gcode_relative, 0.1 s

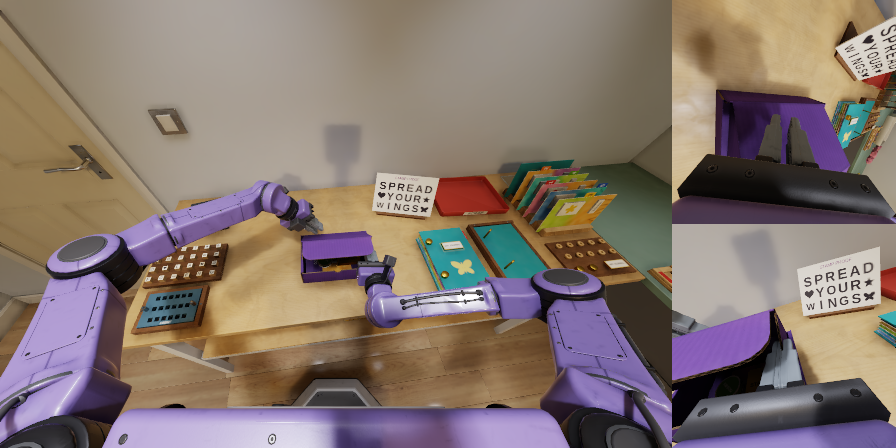R 513 -104 918, 97 5 -24, 3 -100 -8, 2. L 592 62 931, 16 -55 -82, 9 -82 57, 13. Base. Head 0 50. Camera 127 -1 1505, 64 0 -77, 0 -100 0

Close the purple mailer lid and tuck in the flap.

T1 G91 G1 X0.0 Y0.0 Z0.0 A0.0 B0.0 C0.0 S0.0
